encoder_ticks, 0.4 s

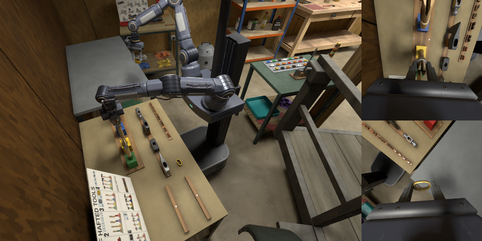R joints 76 10 49 101 -18 61 -67, 374 -429 1082, 12 12 -99, 71 -71 0, 46. L joints -7 70 23 38 -35 80 -66, 657 46 999, -1 -12 -99, -100 1 1, 24. Torso joints 592. Base. Camera 622 800 1746, -30 -60 -74, -89 45 -1
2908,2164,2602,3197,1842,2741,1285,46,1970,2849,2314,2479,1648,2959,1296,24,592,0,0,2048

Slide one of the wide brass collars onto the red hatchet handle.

2908,2164,2602,3197,1842,2741,1286,36,1973,2853,2312,2483,1647,2951,1296,43,592,0,0,2048
